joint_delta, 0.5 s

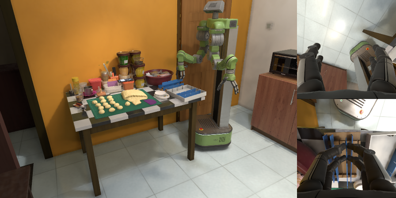R joints -39 -20 67 67 118 150 42, 381 44 95, 1 0 -100, -42 91 -1, 0, tips 18 -6 146, 18 7 146, -18 7 145, -18 -6 145. L joints 87 -22 81 57 66 -155 113, 103 588 138, 0 0 -100, 69 -72 0, 126, tips 18 74 147, 18 -74 147, -18 -74 147, -18 74 147. Torso joints 677. Base. Camera 853 2129 754, -5 -92 -39, -100 7 -4

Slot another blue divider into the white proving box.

R353625398473509486640500t500518489i500472483m500474484r500526485 L500499501500500500500500 B500500500
